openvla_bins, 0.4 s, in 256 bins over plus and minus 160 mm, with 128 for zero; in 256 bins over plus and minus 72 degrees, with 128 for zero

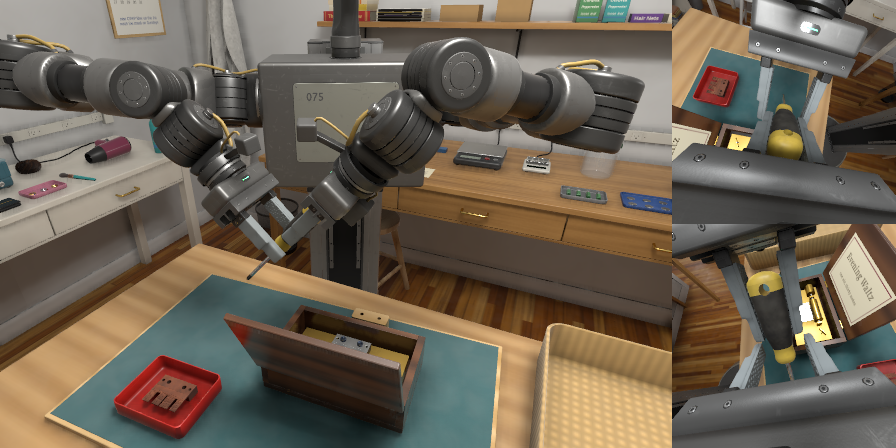R -75 27 613, 66 75 10, -37 44 -82, 55. L -54 7 594, -62 54 57, 37 -44 82, 32. Camera 488, -1 -88 -47

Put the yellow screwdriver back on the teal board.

128 128 128 128 128 128 34 128 128 128 128 128 128 1
